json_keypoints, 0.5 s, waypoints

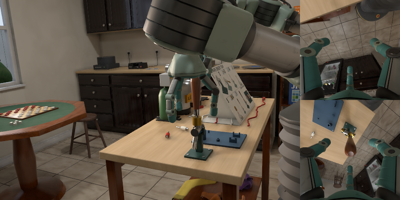R 482 111 294, 0 0 -100, -24 97 0, 105, tips 0 -61 147, 52 30 147, -52 30 147. L 357 314 229, -1 0 -100, -85 -52 0, 110, tips 0 63 146, 55 -32 147, -55 -32 147. Base. Camera -65 847 411, 71 -67 -21, -70 -71 -7
{"right": {"points": [482.8, 110.4, 414.3, 497.6, 49.8, 294.2, 466.9, 171.2, 294.5], "thumb": [0.0, -61.4, 146.7], "index": [51.9, 29.8, 146.6], "middle": [-52.5, 30.2, 146.9]}, "left": {"points": [357.9, 313.5, 349.1, 301.5, 280.1, 229.3, 412.8, 347.7, 228.8], "thumb": [0.0, 62.7, 146.3], "index": [54.8, -31.6, 146.8], "middle": [-54.8, -31.6, 146.7]}, "base": [0.0, 0.0, 0.000]}

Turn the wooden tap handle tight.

{"right": {"points": [408.3, 31.2, 454.1, 423.6, -31.6, 333.9, 391.8, 94.3, 334.2], "thumb": [0.0, -63.1, 146.5], "index": [54.2, 31.0, 146.3], "middle": [-54.9, 31.4, 146.6]}, "left": {"points": [357.7, 312.6, 349.4, 301.2, 279.3, 229.5, 412.6, 347.0, 229.2], "thumb": [0.0, 62.9, 146.3], "index": [55.0, -31.5, 146.5], "middle": [-55.0, -31.3, 146.4]}}
